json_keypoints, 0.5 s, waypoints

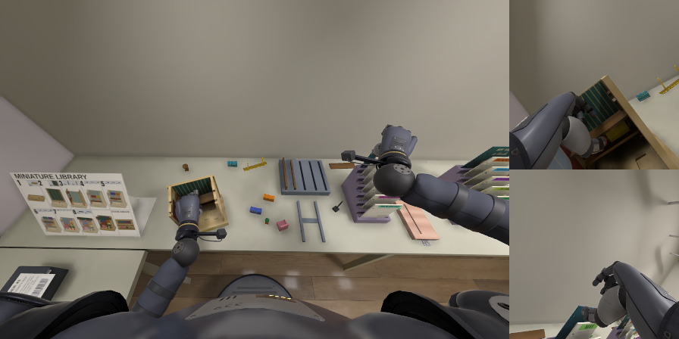R 527 -399 350, 61 -36 -71, 61 -36 71, 28, tips 15 17 124, 15 77 125, 7 43 75, -10 40 66, -21 39 59. L 439 219 128, 64 12 -76, -74 -17 -65, 27, tips 14 -18 124, 15 -76 126, 6 -44 72, -10 -40 63, -22 -40 58. Base. Head 0 52. Camera 125 0 723, 62 0 -79, 0 -100 0
{"right": {"points": [453.4, -355.7, 435.1, 512.3, -389.9, 333.3, 541.6, -407.1, 367.5], "thumb": [15.3, 16.8, 124.3], "index": [14.9, 76.7, 125.4], "middle": [6.6, 43.3, 74.6], "ring": [-9.6, 40.3, 65.9], "little": [-21.4, 39.0, 59.3]}, "left": {"points": [362.3, 204.0, 219.1, 421.4, 214.9, 112.6, 456.5, 223.0, 143.4], "thumb": [14.4, -17.7, 124.4], "index": [14.9, -76.3, 125.7], "middle": [6.3, -43.8, 72.0], "ring": [-9.9, -40.3, 63.3], "little": [-21.7, -39.6, 57.7]}, "base": [0.0, 0.0, 0.000], "head": [0.001, 0.908]}

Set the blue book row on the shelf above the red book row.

{"right": {"points": [453.4, -355.4, 435.2, 512.3, -389.6, 333.4, 541.7, -406.9, 367.7], "thumb": [15.3, 16.6, 124.3], "index": [14.9, 77.1, 125.4], "middle": [6.6, 43.7, 74.1], "ring": [-9.6, 40.2, 65.6], "little": [-21.2, 39.1, 59.3]}, "left": {"points": [344.2, 199.5, 240.1, 403.3, 210.6, 133.7, 438.4, 218.7, 164.5], "thumb": [14.5, -17.6, 124.4], "index": [15.3, -75.9, 125.7], "middle": [6.3, -44.0, 73.5], "ring": [-9.9, -40.4, 65.9], "little": [-20.9, -38.7, 59.9]}}
